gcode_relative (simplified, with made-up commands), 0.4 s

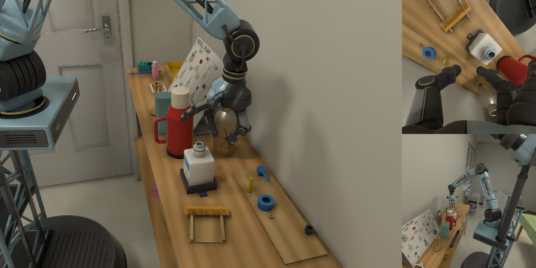R 657 -127 201, -6 5 -100, -74 67 8, 34, tips 0 -30 176, 30 124 157, 0 27 178, -30 125 156. Base. Camera 500 -932 714, 10 84 -53, 100 -9 4

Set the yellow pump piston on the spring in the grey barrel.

G91 G1 X64.6 Y-23.8 Z-60.4 A-0.1 B0.0 C-13.2 S34.1
